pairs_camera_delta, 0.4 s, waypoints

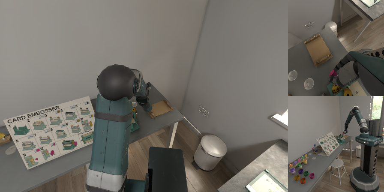R -9 65 914, -37 4 93, 61 76 21, 7, tips 16 31 124, 15 61 126, 6 45 63. Base. Head -84 40. Camera 1643, 0 -77 -64

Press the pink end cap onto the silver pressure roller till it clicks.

position x=-7 y=+14 z=+32 rotation rx=-23.6 ry=+4.7 rz=+12.1 grip=-7 thumb thumb_x=+1 thumb_y=+18 thumb_z=-6 index index_x=+3 index_y=-19 index_z=-7 middle middle_x=+0 middle_y=+0 middle_z=+0 | base forward=+0 left=+0 turn_left=+0.0
